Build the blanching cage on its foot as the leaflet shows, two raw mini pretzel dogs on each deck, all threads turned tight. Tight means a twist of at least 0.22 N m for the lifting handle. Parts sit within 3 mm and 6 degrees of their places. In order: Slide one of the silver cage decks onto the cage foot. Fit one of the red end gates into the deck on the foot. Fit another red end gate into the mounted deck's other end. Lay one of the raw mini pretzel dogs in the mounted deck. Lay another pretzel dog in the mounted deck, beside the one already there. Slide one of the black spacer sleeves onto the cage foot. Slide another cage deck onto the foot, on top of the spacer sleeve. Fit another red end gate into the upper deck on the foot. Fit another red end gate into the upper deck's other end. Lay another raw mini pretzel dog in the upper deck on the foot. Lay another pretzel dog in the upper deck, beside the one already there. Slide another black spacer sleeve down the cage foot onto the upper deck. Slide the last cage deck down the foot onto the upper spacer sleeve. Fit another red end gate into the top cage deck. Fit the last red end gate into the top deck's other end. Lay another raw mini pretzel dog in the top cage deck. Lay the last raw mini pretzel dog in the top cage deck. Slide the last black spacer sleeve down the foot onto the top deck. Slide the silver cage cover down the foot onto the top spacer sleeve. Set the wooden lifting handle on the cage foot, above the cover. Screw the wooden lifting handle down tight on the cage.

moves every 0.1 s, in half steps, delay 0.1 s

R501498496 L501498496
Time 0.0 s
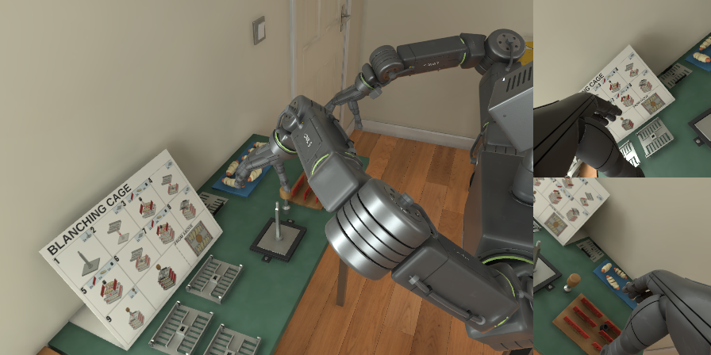C536 R545641505500600500407500537081t513490603i518589604m503590605r489590602l476588586e642597508 L493631425500600500593500463081t513510603i518411604m503410605r489410602l476412586e530586341

R501494496 L501496496
R501486496e498486499 L501486496e499488502
R503470499e498472499 L501472496e499474502
R503454499e498456499 L503454497e499458502
R503440497e498446499 L503440497e499448502
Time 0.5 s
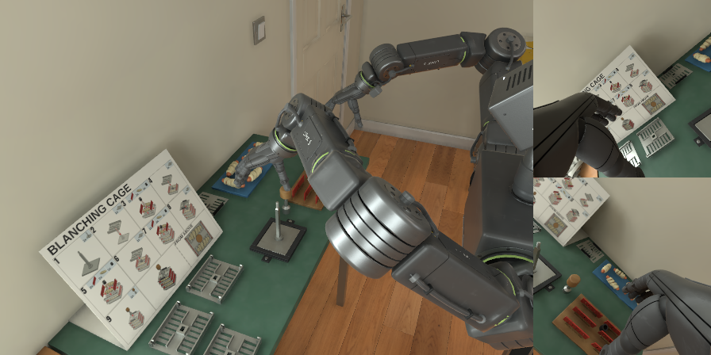C536 R545639504500600500407500537081t513490603i518589604m503590605r489590602l476588586e642596507 L493629425500600500593500463081t513510603i518411604m503410605r489410602l476412586e530585341

R501432496e496440499 L503432497e499444502
R501434496e496438499 L501434498e499442502
R501434498e496438499 L501436498e499442502
R501438498e498440499 L501440498e499442502
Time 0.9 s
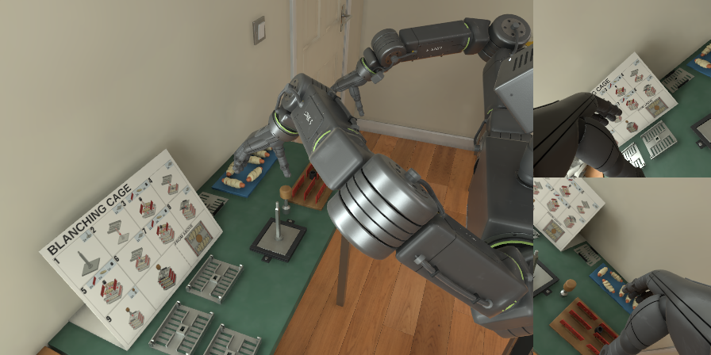C536 R545629504500600500407500537081t513490603i518589604m503590605r489590602l476588586e642587507 L493620425500600500593500463081t513510603i518411604m503410605r489410602l476412586e530576341

R501442498e498442499 L501442496e497444501
R501444496e498442499 L501444496e497444501
R503442497e498442499 L501440496e497444501
R503440497e498442499 L501442496e499444502
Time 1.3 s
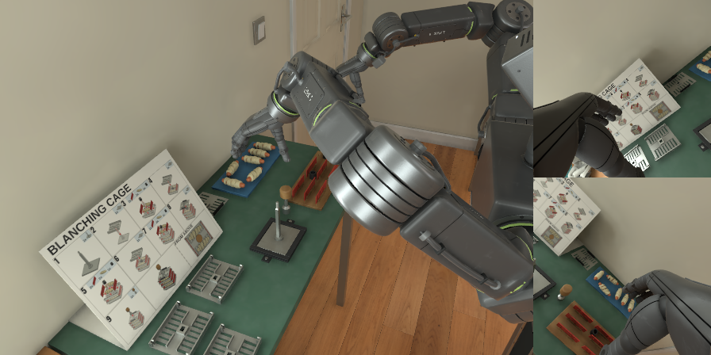C536 R545620505500600500407500537081t513490603i518589604m503590605r489590602l476588586e642578507 L493611425500600500593500463081t513510603i518411604m503410605r489410602l476412586e530567341

R503442497e498442499 L501444496e499444502
R501442496e498442499 L501444496e499444502
R501444496e496442501 L501444496e497444501
R501444496e496442501 L501444496e497444501
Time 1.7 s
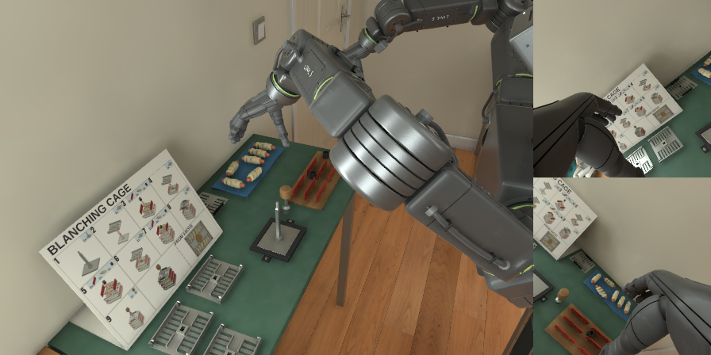C536 R545611505500600500407500537081t513490603i518589604m503590605r489590602l476588586e642569507 L493602425500600500593500463081t513510603i518411604m503410605r489410602l476412586e531558341

R501450496e497444503 L503450497e497446501
R501462496e497454503 L503462497e497456501
hold
hold
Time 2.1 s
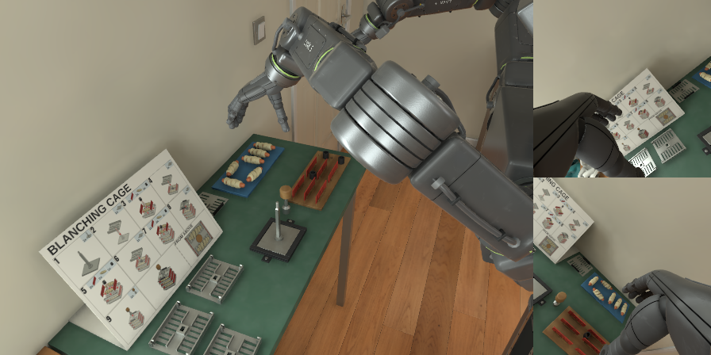C536 R545603504500600500407500537081t513490603i518589604m503590605r489590602l476588586e642560507 L493594425500600500593500463081t513510603i518411604m503410605r489410602l476412586e530549341

L501496498
hold
hold
hold
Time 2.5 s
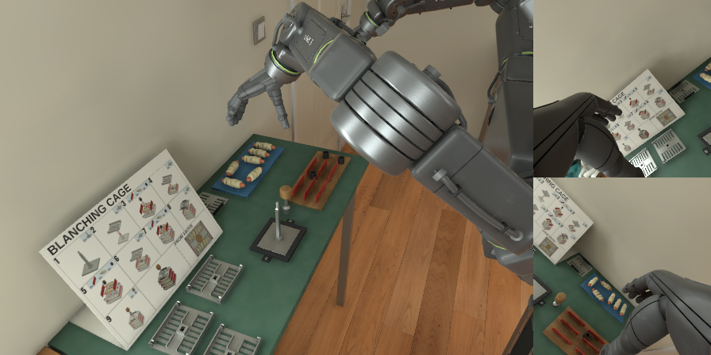C536 R545603504500600500407500537081t513490603i518589604m503590605r489590602l476588586e642559508 L493593425500600500593500463081t513510603i518411604m503410605r489410602l476412586e530548341

hold
B503499499
B511496498
B522492495
B533488493
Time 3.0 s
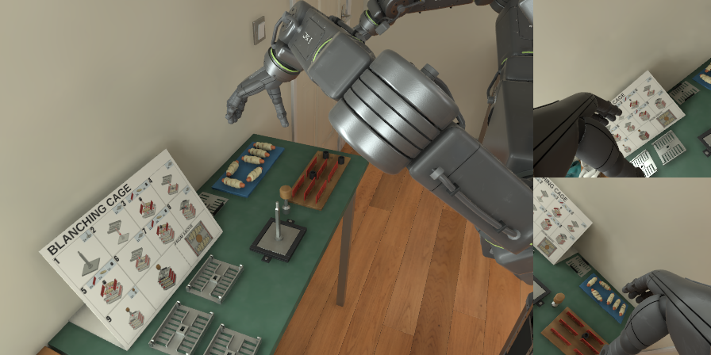C536 R545602506500600500407500537081t513490603i518589604m503590605r489590602l476588586e641559509 L492592426500600500593500463081t513510603i518411604m503410605r489410602l476412586e529548342

R493504508 B542485491
B548483490
B552481489
B552481489
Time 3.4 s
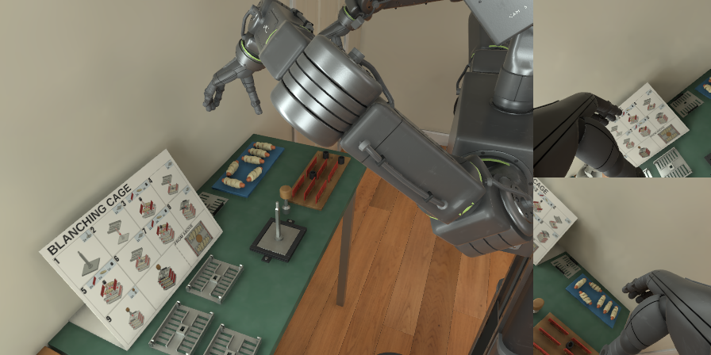C536 R533603521500600500408500540081t513490603i518589604m503590605r489590602l476588586e631559519 L478593443500600500592500460081t513510603i518411604m503410605r489410602l476412586e515548356

B550482490
B545484490
B538486492
B529490494
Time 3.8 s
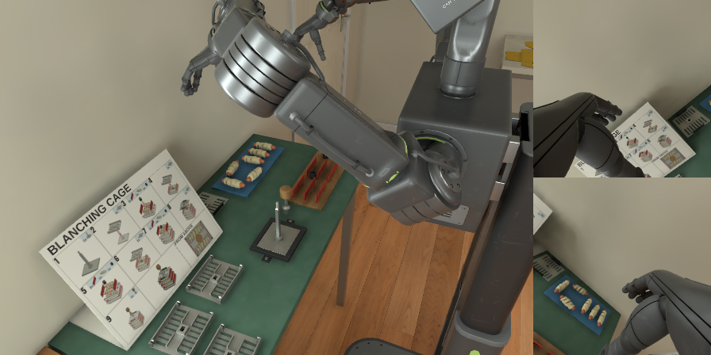C536 R521603538500600500409500542081t513490603i518589604m503590605r489590602l476588586e619559534 L464593462500600500591500458081t513510603i518411604m503410605r489410602l476412586e498548373

B518494496
hold
hold
hold
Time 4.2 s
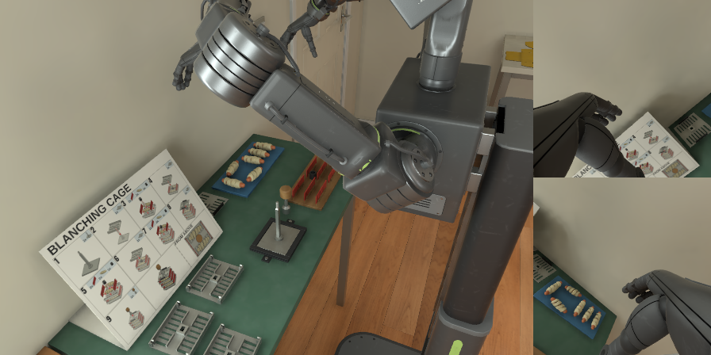C536 R517603543500600500410500543081t513490603i518589604m503590605r489590602l476588586e615559539 L459593468500600500590499457081t513510603i518411604m503410605r489410602l476412586e491548380

hold
hold
hold
hold
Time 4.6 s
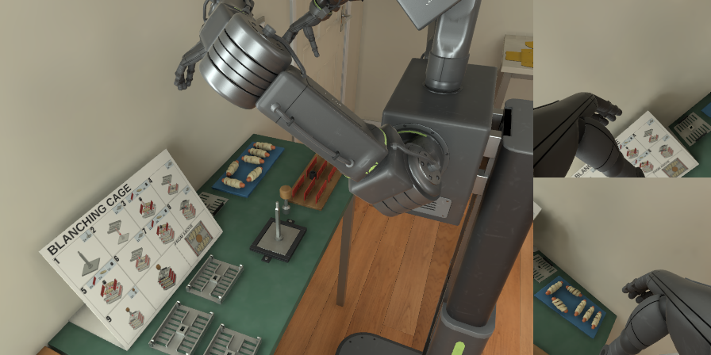C536 R518602543500600500410500543081t513490603i518589604m503590605r489590602l476588586e614559539 L460593467500600500590500457081t513510603i518411604m503410605r489410602l476412586e491548381

hold
hold
hold
Li499500500m500508500r500503501
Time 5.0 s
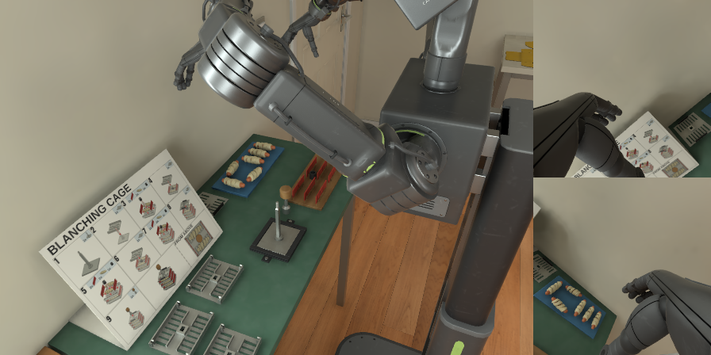C536 R518602543500600500410500543081t513490603i518589604m503590605r489590602l476588586e615559539 L460593467500600500590500457081t513510603i518411604m503410605r489410602l476412586e491548381

Li497500500m500529494r500520500l501510505
Li496500500m501546476r501549484l504536503
L501500498i496500500m502541464r502550462l506553484
Lm502522468r502532458l504541461
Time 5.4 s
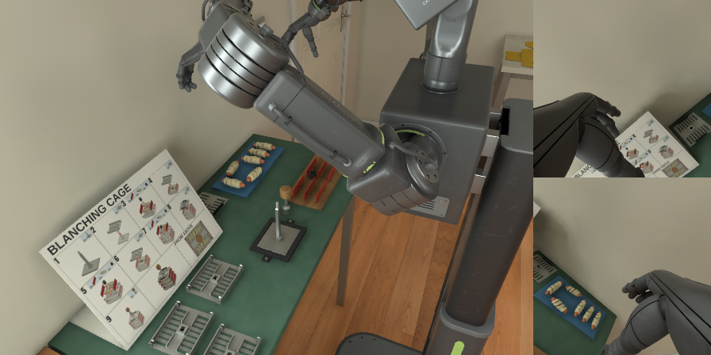C536 R518602543500600500410500543081t513490603i518589604m503590605r489590602l476588586e614559539 L460593467500600500590500457067t513510603i514411604m503450590r490448595l479438592e491548381

Lm501507483l502517463
Lm500502494l501502482
Lm500500495r500500495l501500495
Lr500499496l500500497
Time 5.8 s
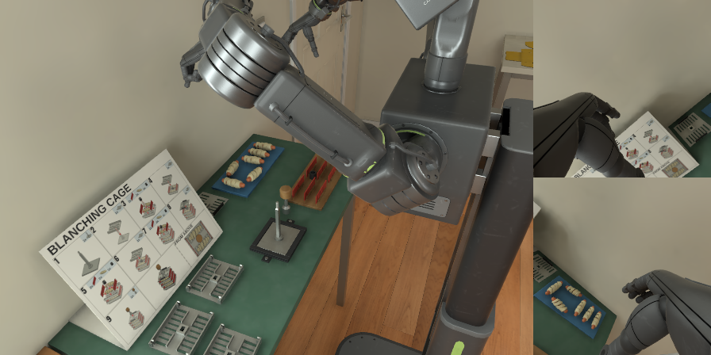C536 R518602543500600500410500543081t513490603i518589604m503590605r489590602l476588586e615559539 L460593467500600500590500457060t513511603i513412604m505464566r492467559l482468553e491548381

L503502499501502498500r500500498l500500498
L506508502501504496500r500499499
L512518508502508492500
L516528516504514489500l500499500e475530507
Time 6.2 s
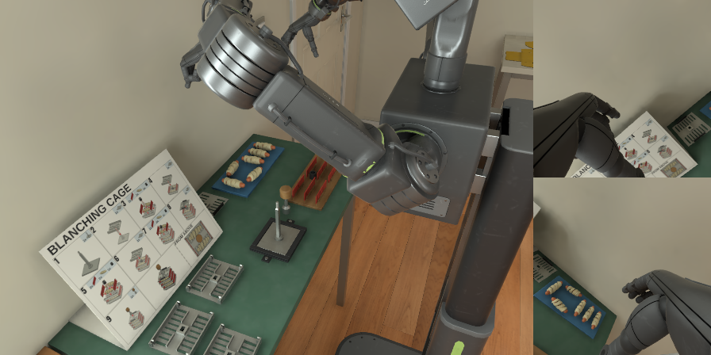C536 R518602543500600500410500543081t513490603i518589604m503590605r489590602l476588586e615559539 L460594468501600500590499456060t513511603i513412604m505463562r492467556l482468551e491548381

L522540522503518484500e466544508
L527550528504524480500e457558509
L534558532507526477500e453570510
L539562534511530472500e449582509
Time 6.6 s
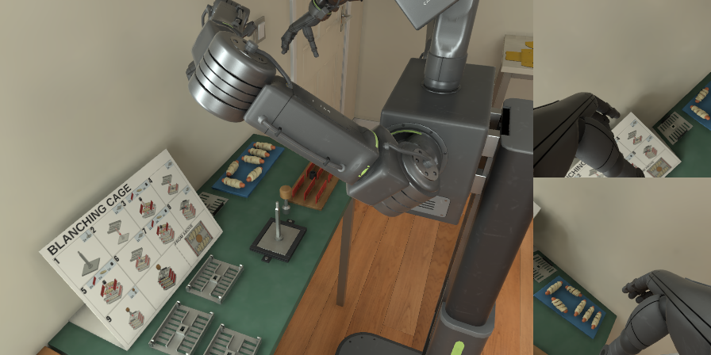C536 R518602543500600500410500543081t513490603i518589604m503590605r489590602l476588586e615559539 L464600472510600501584492447060t513511603i513412604m505463562r492466556l482467550e487553382

L543566535516532470500e448596506
L544566533519534466500e449608502
L543568531524534464500e452620499
L540566526527532462500e456636494
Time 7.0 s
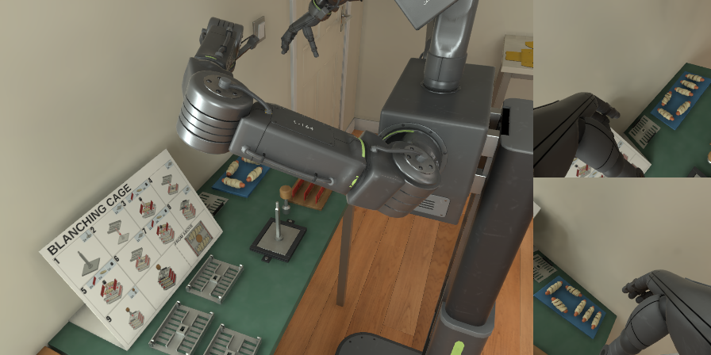C536 R518602543500600500410500543081t513490603i518589604m503590605r489590602l476588586e615559539 L471610478526596505572484432060t513511603i513412604m505463562r492466556l482467550e479567383

L534566519532528460500e463646490
L526564511536524461500e473656479
L514566502540518460500e488666471
L503566490541512463500e500672466
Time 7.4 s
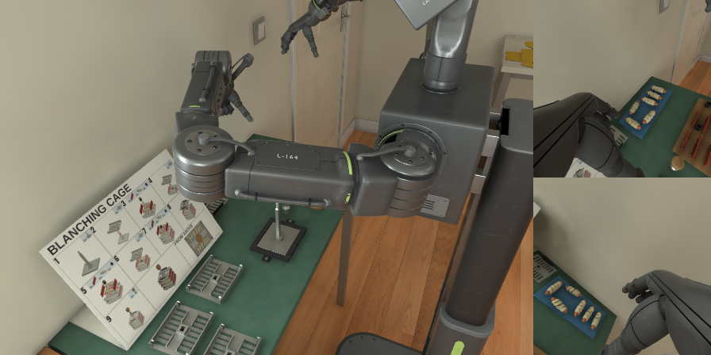C536 R518602543500600500410500543081t513490603i518589604m503590605r489590602l476588586e615559539 L477620482547587515557483419060t513511603i513412604m505463562r492466556l482467550e473588382

L488570477543506464500e517674455
L476576463544498468500e532670445
L462586448543490472500e550664436
L453596432540482475500e566656427
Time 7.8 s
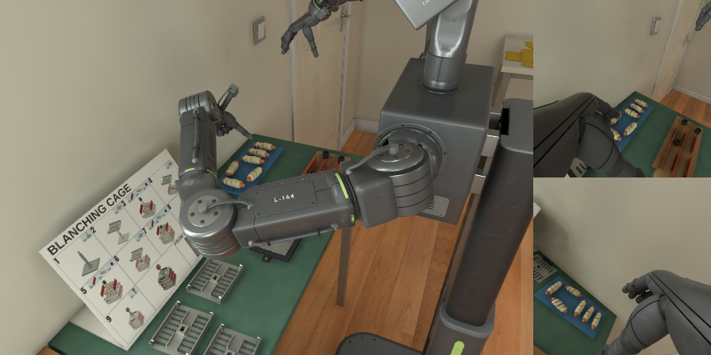C536 R518602543500600500410500543081t513490603i518589604m503590605r489590602l476588586e615559539 L475631480563571531551492415060t513511603i513412604m505463562r492466556l482467550e474614376

L446608413534474479500e580644421
L442620395528468484500e595630413
L443628377520464490500e605612408
L447636359513462494500e614594407
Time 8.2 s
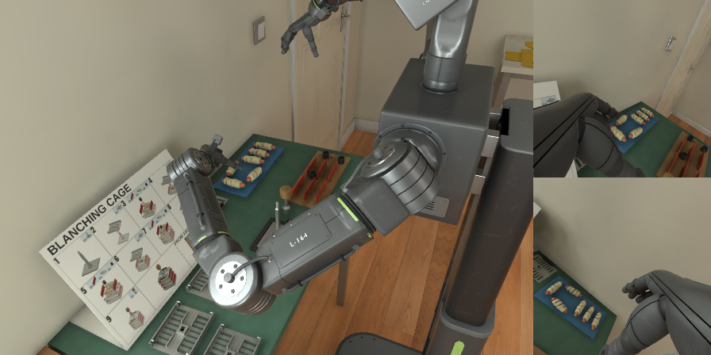C536 R518602543500600500410500543081t513490603i518589604m503590605r489590602l476588586e615559539 L467647467564557552562501422060t513511603i513412604m505463562r492466556l482467550e485638363

L454640344504460499500e619574404
L464640331497460503500e622554403
L474636319489460507500e622534403
L487628313484462510500e619516406
